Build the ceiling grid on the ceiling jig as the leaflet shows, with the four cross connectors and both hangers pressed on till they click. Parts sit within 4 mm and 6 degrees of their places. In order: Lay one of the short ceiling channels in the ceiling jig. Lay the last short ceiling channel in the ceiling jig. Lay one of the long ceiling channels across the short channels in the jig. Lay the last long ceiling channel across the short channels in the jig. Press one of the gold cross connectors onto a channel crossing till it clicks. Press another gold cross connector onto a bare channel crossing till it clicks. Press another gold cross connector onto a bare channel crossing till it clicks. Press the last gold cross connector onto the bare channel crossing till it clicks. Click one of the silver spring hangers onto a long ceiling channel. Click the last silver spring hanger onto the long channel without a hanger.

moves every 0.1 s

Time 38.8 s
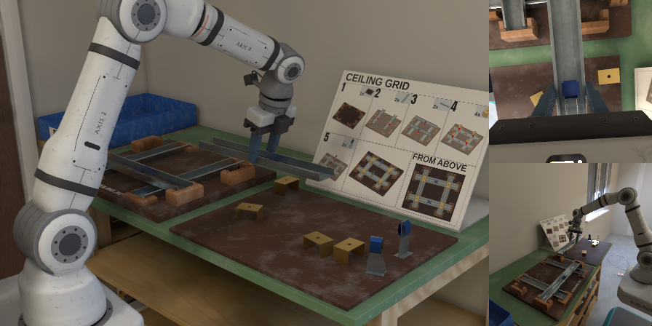C519 R505621621479595524572499569047e452531551

R467497545500500500500
R467498545
R467498545500500500500
R467498544
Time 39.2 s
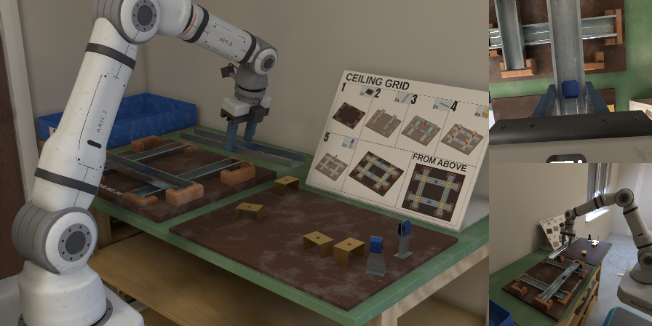C519 R492620640479595523572499569047e448533559

R468499544500499500500
R468500545500499500500
R467501545
R467501544500500499500
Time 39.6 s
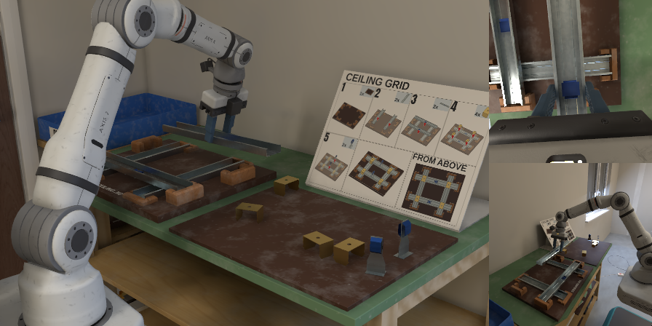C519 R480620659479595522572499570047e445537569

R467502544
R468503545
R467506545500500500500
R469509542
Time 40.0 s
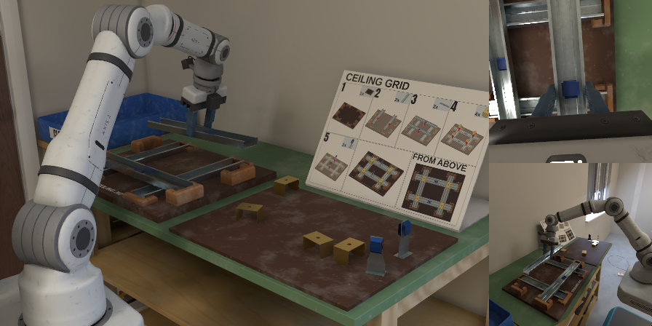C519 R467622678480596522572499570047e442544581

R474515534
R482521525
R490522513
R497519504
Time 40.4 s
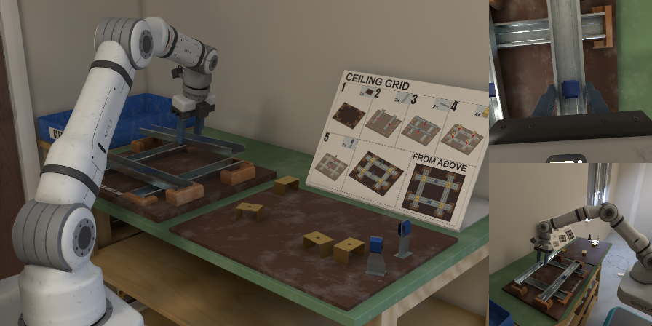C519 R461631687480596522572499570047e441551590

R500510499
hold
hold
hold
R500508501
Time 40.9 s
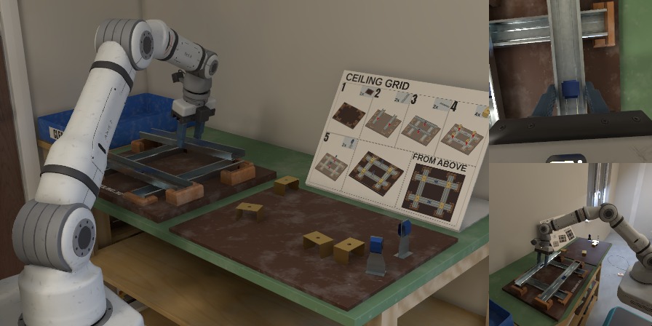C519 R461632687480596522572499570047e441551591

R499515502
R498515502
R497508502
R498505501501500500500
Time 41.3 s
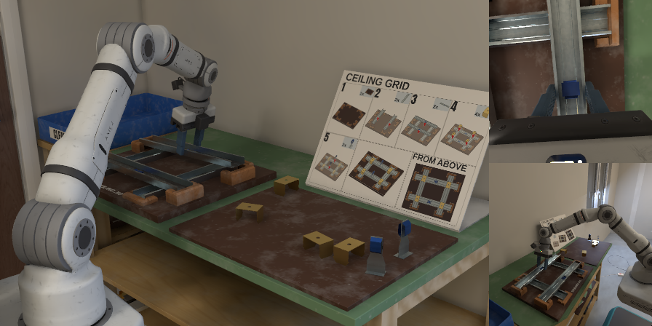C519 R460638688480595522572499570047e441553592

R499505501502500501500
R499505501502500502500
R499505500502500502516
R499504500
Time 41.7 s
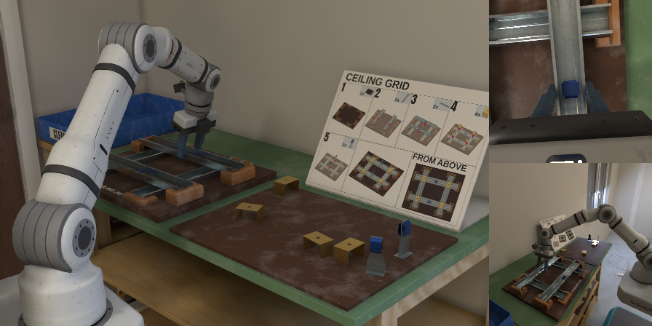C519 R461640688477594526572498570047e442553592

R500502500
R500502500
hold
hold
hold
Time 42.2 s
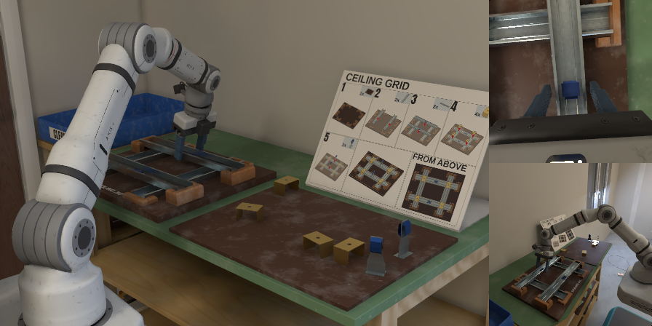C519 R460640688477594525572498570063e442553592

hold
hold
R501487497500502500500
R504475492500505500505
R512472476500511500500
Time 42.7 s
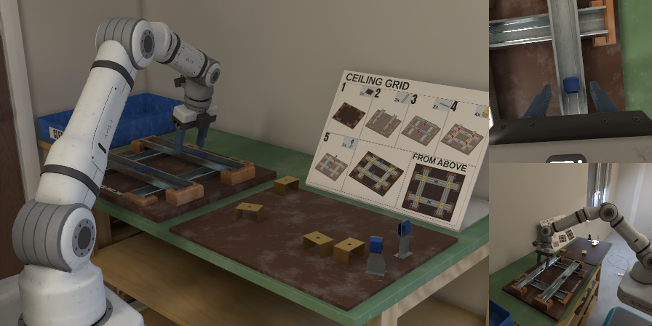C519 R461634686479594527575498566063e442551590

R519478459499516500500
R524485449499519500500
R525489447499520500500
R525494447499520500500
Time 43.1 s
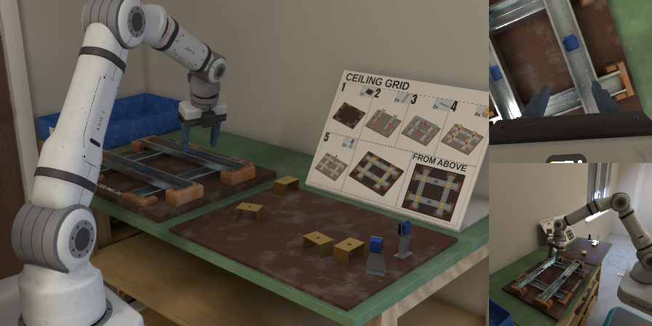C519 R470629665486594531590499544068e440538573

R526496447499520500500
R525498446500519499500
R525499446499519499500
R525500446499520500500
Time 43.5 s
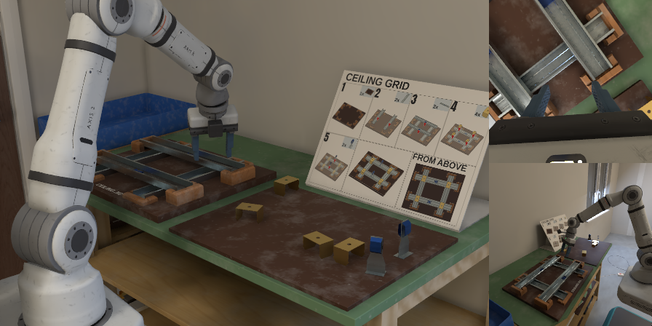C519 R480628642495594533598499517068e438529557

R526501446499520500500
R526503446499520500500
R526504446499519500500
R526506446499519500500
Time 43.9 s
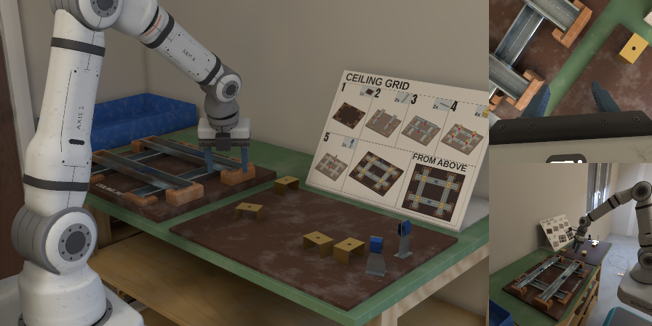C519 R490629620504594533599500489068e435524544

R525507447499519499500
R524509450499519499500
R521510456499517500500
R516511467499513500500
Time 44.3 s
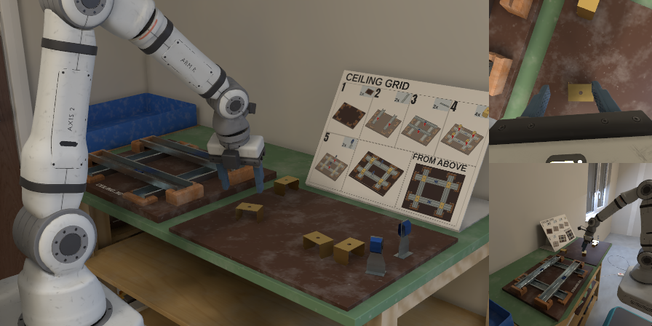C519 R498633600512594531594500465068e433523536

R511509479499508500500
R505505489499504500500
R502502496
hold
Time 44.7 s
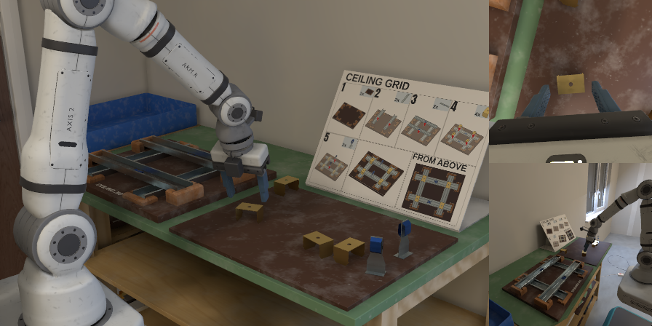C519 R500635596514595530592499460068e433522535

hold
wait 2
R501506503
R502513505
R502518504
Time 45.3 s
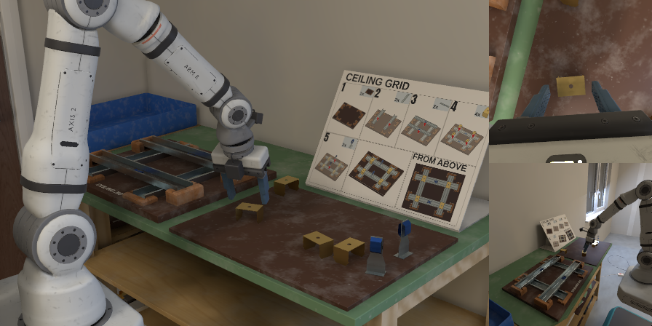C519 R500638597514595529592499460068e435523537

R501519502
R500517500
R500513500500500500460
R500507500500500500460
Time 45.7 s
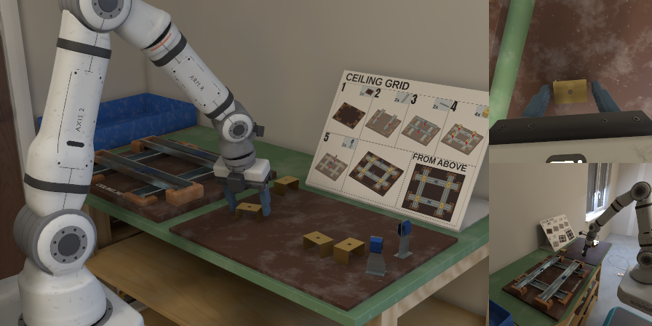C519 R501645597514595529592499460068e439525540

R500503500500500500460
R500501500500500500460
R500500500500500500460
R500500500501500500490
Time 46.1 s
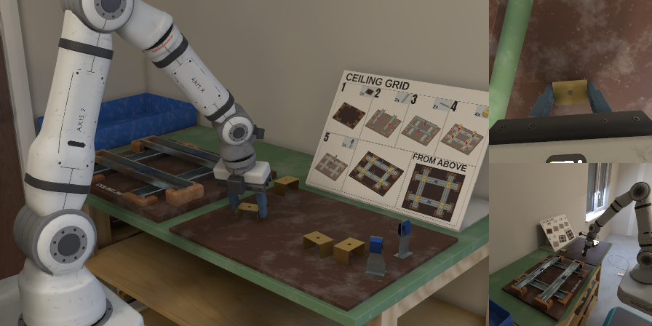C519 R500645597514595529592499460051e440525541

R500500500500500500490
R500500500500500500490
hold
hold
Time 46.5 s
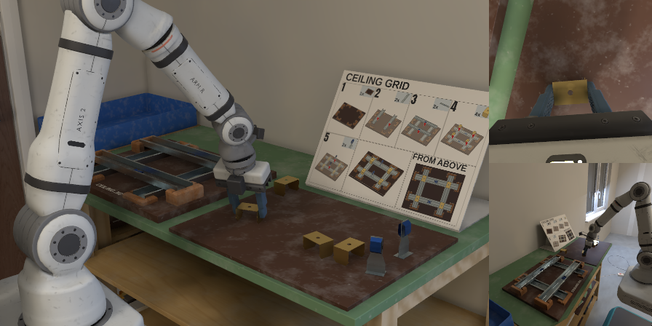C519 R500645597514595530592499460051e440525541

hold
hold
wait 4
R500489501
R498477504500498500500
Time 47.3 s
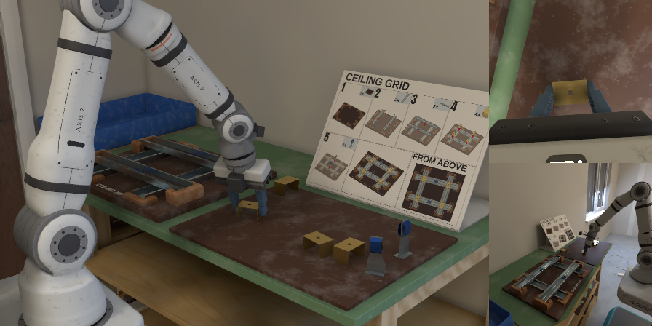C519 R501643598514595530592499460051e439525540

R489471518500493500500
R481475533500488500500
R475481544500486500500
R473485547500485500500
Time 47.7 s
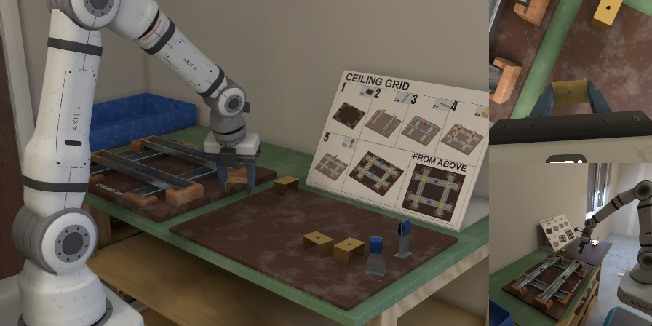C519 R493633612509595531597499475051e434523540

R472489547500485500500
R472492548501485500500
R472493549501485501500
R472493548501485501500
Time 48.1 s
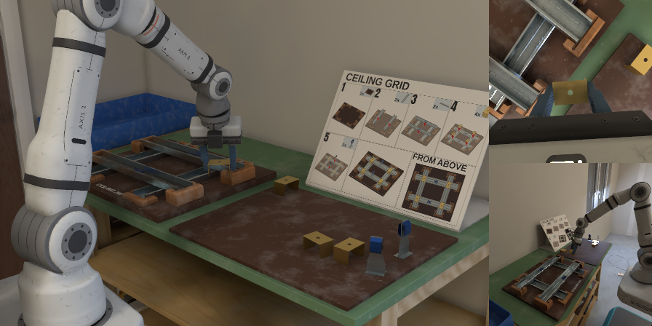C519 R482630632502595532600499496051e435525548

R472494549501485500500
R472495548501485500500
R471497548500485500500
R472497548500485501500
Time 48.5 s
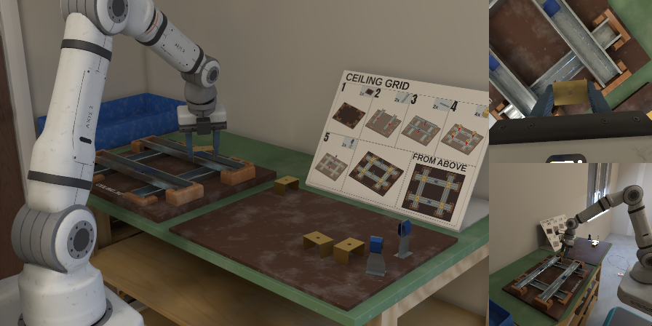C519 R471628652496595532598499518051e435529559

R472498548500486501500
R472498548501486500500
R472499548501485500500
R471499548501485500500
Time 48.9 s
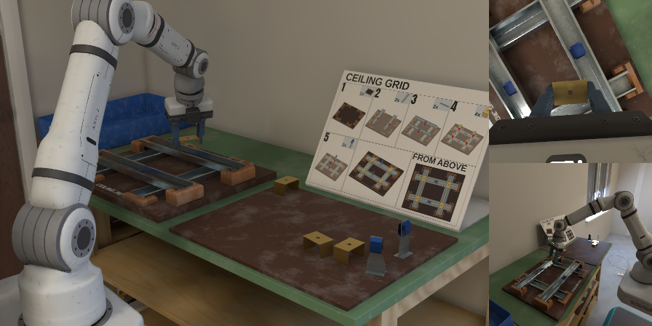C519 R461627672489595530593499538051e436536573

R472500548500485500500
R472501548500485500500
R472502548501485501500
R473503547501486501500
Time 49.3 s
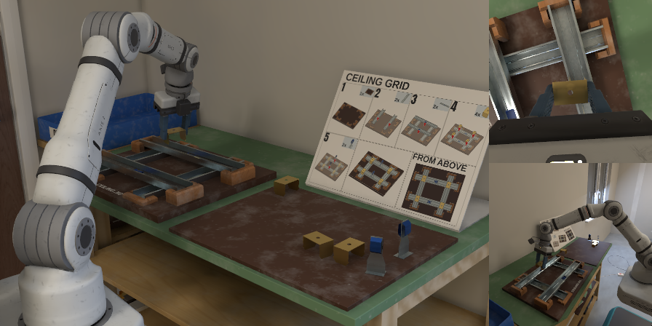C519 R450627692483595527583499556051e435547588

R474504543501487500500
R478506537501488500500
R483507528501491500500
R489506519500494500500
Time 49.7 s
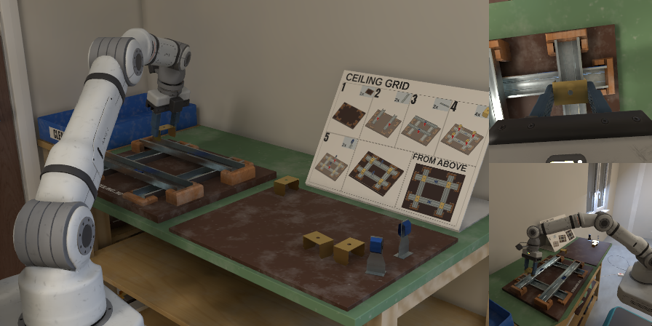C519 R442630706479595524573499568051e434562602

R494503509
hold
hold
hold
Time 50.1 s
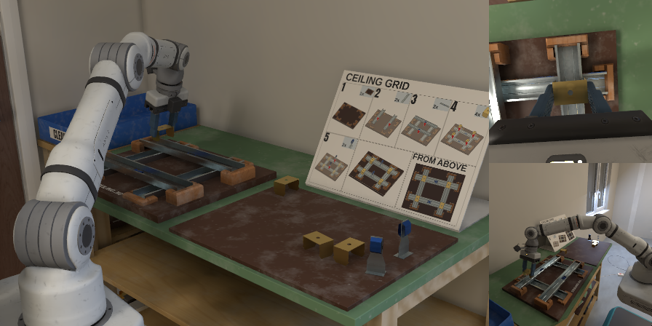C519 R441630708479595524572499569051e433565604

hold
R500505500501500501500
R500510500
R500514500
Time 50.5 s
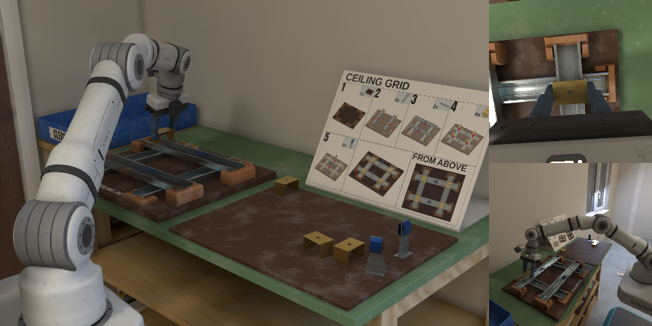C519 R441633708478594524572499569051e434565604

R500514500
R500513500
R500513499
R500513499
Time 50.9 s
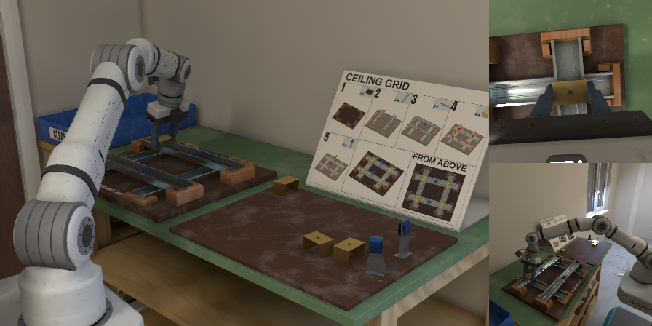C519 R441639708478594524572499569051e434566605

R500513500
R499513501
R499513501
R499514501
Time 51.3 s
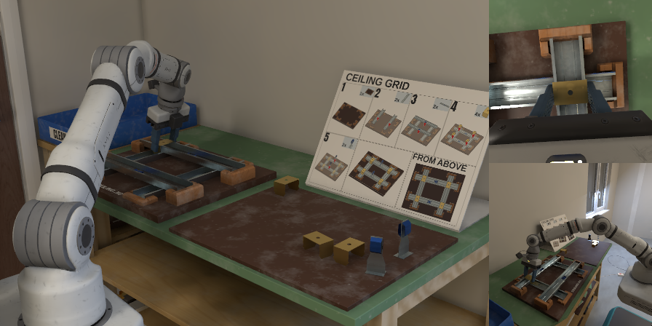C519 R441641708478594525572498569051e434567605

hold
R499508501
R500502500
R500498500
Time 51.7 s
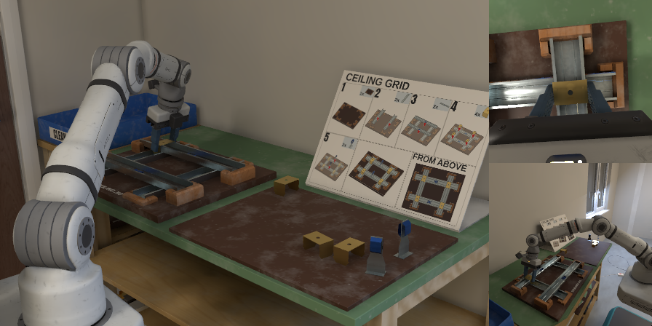C519 R441641708478595524572499569051e434567605

R500495500
hold
R500496500
hold
hold
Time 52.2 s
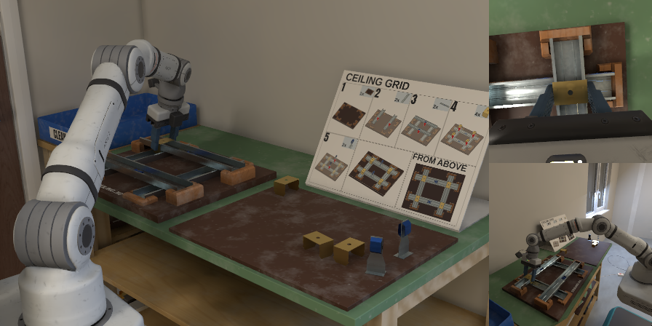C519 R441640708478594525572499569051e434566605

R500500500500500500510
R500502500500500500517
hold
hold
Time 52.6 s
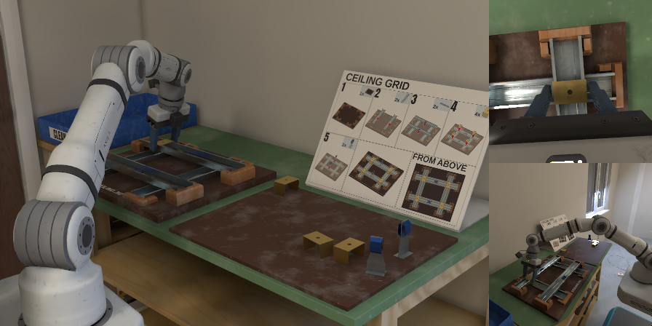C519 R441640708478594525572499569066e434567605

hold
R500498499
R500488499
R503477498500503500484
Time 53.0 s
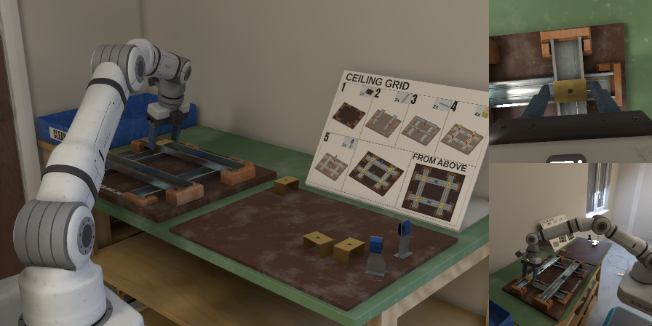C519 R441637708478594525572499569068e434566605

R513474490500509500500
R525478480500515500500
R534483473500518500500
R536488471500519500500
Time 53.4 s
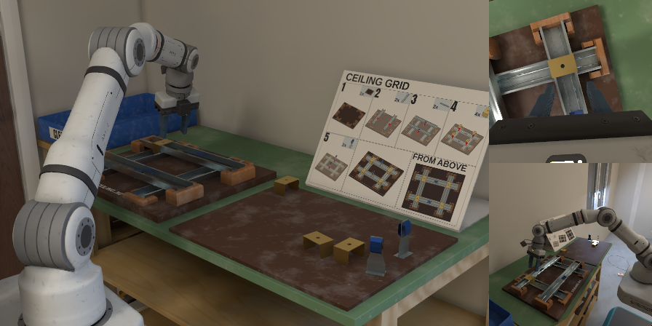C519 R452629699483594529585499552052e436556596

R536494470500519500500
R537496470500520500500
R538496469500520499500
R537497470500519499500
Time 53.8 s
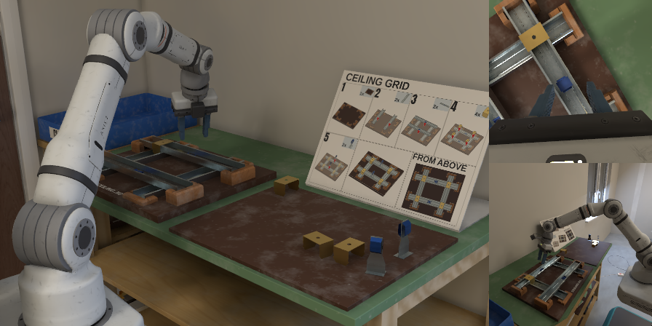C519 R466627686492594533596498527052e439546585

R537499469500519500500
R537500469500519500500
R538500469500519500500
R537500470500519500500
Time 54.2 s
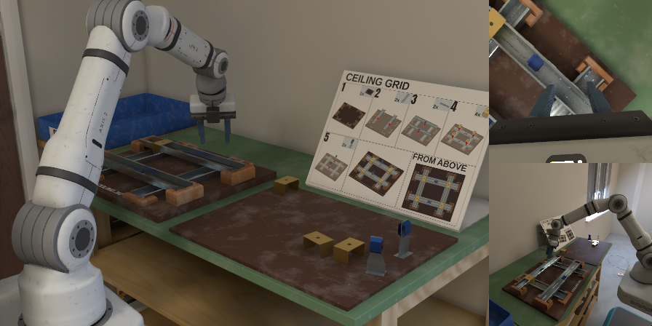C519 R481627673501594535600499500052e441540576

R537501469501519500500
R537502469500519500500
R537503468500519500500
R537504469500519500500
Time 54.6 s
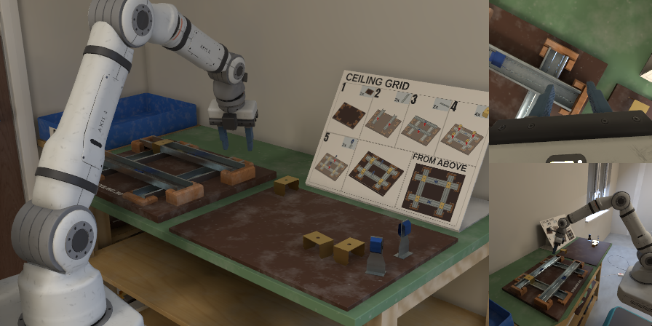C519 R496629660510593534596500473052e444536569

R537505469500519499500
R537505469500520499500
R537506469500520500500
R536507469500519500500
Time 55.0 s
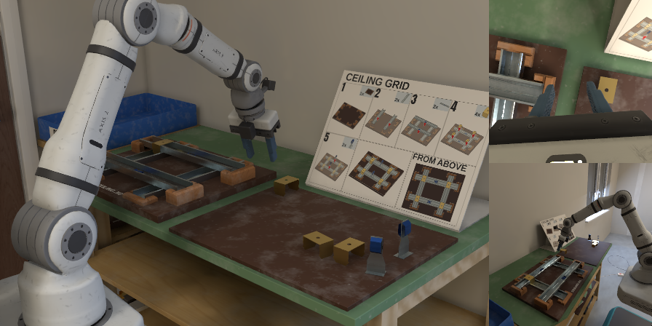C519 R511631646519593531585500447052e447535564

R533509471500517500500
R529509475500516500500
R521509481500512500500
R514508488500508499500
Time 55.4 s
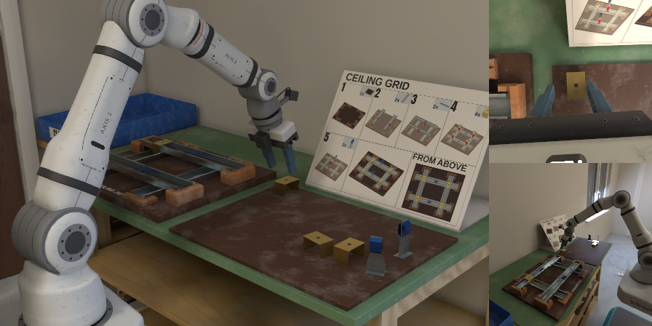C519 R521635637524593527573501432052e451535562

R507505494500504499500
R503501497500502500500
hold
hold
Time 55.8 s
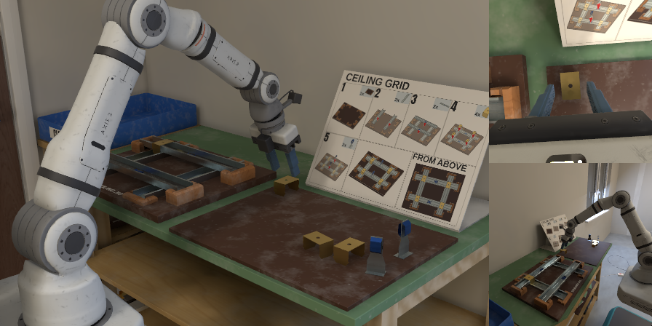C519 R522635635525593526571500430052e452535561

R501508502
R502516504
R502519503
R500515501500500499460
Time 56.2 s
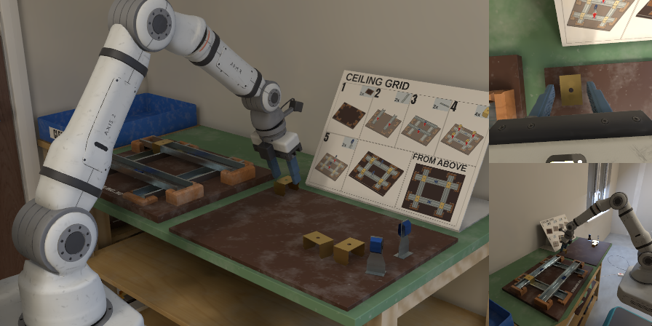C519 R523641637525593526571500430052e454537564

R500508499500500499460
R499504500500500500460
R500501500500500500460
R500500500500500500463
